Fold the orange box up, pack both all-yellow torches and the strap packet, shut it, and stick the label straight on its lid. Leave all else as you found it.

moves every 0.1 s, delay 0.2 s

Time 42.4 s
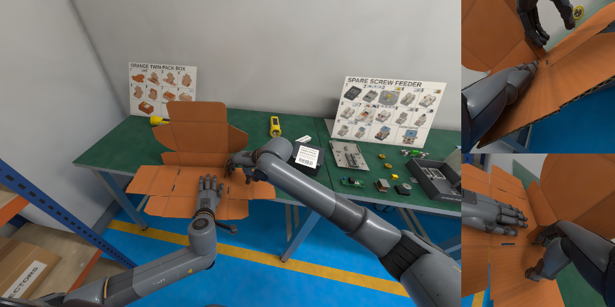C542 R509628361496600508424492564064t517506624i527587625m506587624r484587621e592595281 L484650344496591542509542410028t558397574i533358597m506347602r478356597e411613254 E509543

R483503506503497499500 Lr500502501
R501501500500500500500 Lr500502502
R517499496497503501500
R525499498496504502500m500501501 Lr500500501
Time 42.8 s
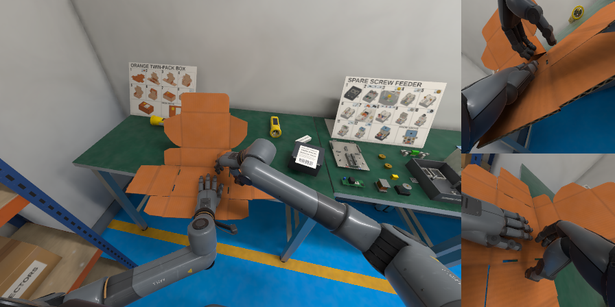C542 R501628361498599513420491560064t517506624i527587625m506587624r484587621e588595283 L484650344496591542509542410028t558397574i533357596m506347601r478356596e411613254 E509543

R525499502495505503500 Lr500501501
R524500505494506503500 Lr500502502
R523500507494506503500
R523500510494506504500
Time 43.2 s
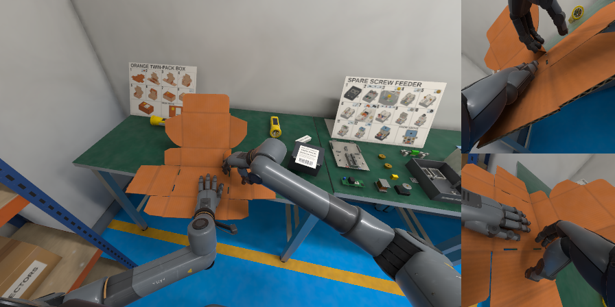C542 R510628361496600507425492565065t517506624i527587625m506588625r484587621e594595280 L484650344496591542509542410028t558397574i533357596m506347601r478356596e411613255 E509543

R518501510495505504500m500499499
R510501506
hold
Lr500501503
